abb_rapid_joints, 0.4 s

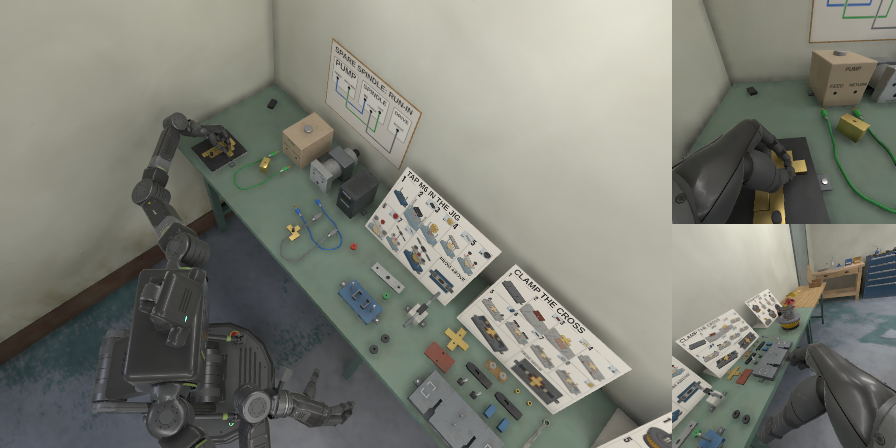R joints 93 54 -45 139 -121 108 -51, 430 -185 1169, 59 50 -63, 68 -73 4, 96, tips 15 -12 123, 21 106 124, 4 106 125, -13 107 122, -28 104 102. L joints 127 130 -91 56 105 -74 -18, 90 791 896, 46 -34 -82, -64 -77 -4, 0, tips 15 -36 125, 16 -57 126, 7 -45 63, -10 -43 56, -22 -42 51. Torso joints 241. Base. Camera 313 -316 2282, 12 47 -87, 99 -7 10
T_ROB_R: MoveAbsJ [93.4,53.6,-45.0,138.9,-121.3,108.1,-50.7], vmax, fine, tool0;
T_ROB_R: g_MoveTo 96.0;
T_ROB_R: Set_thumb [14.9,-12.0,123.1];
T_ROB_R: Set_index [21.1,105.6,124.2];
T_ROB_R: Set_middle [3.9,106.3,125.3];
T_ROB_R: Set_ring [-12.5,106.7,121.6];
T_ROB_R: Set_little [-28.2,104.4,102.2];
T_ROB_L: MoveAbsJ [127.4,130.1,-90.7,56.1,104.5,-73.9,-17.9], vmax, fine, tool0;
T_ROB_L: g_MoveTo 0.4;
T_ROB_L: Set_thumb [14.7,-35.6,124.5];
T_ROB_L: Set_index [15.9,-56.7,125.5];
T_ROB_L: Set_middle [6.6,-45.2,63.2];
T_ROB_L: Set_ring [-10.1,-43.1,55.8];
T_ROB_L: Set_little [-21.8,-41.9,50.7];
Set_torso [240.6];
Set_base [0.0,0.0,0.0];

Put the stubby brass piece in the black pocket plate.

T_ROB_L: MoveAbsJ [127.5,130.2,-90.8,55.8,104.6,-73.9,-18.4], vmax, fine, tool0;
T_ROB_L: g_MoveTo 0.0;
T_ROB_L: Set_thumb [16.3,-51.8,119.2];
T_ROB_L: Set_index [18.8,-40.8,119.3];
T_ROB_L: Set_middle [6.5,-45.2,63.0];
T_ROB_L: Set_ring [-10.1,-42.7,55.9];
T_ROB_L: Set_little [-21.2,-41.5,51.1];
Set_base [0.1,0.1,0.0];
